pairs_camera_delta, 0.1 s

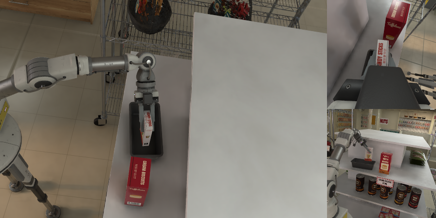R -59 69 1242, 2 97 24, -98 7 -20, 25. Camera 2410, 14 -52 -84

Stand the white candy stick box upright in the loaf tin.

position x=+1 y=+8 z=-5 rotation rx=+0.0 ry=+0.3 rz=+0.6 grip=-11
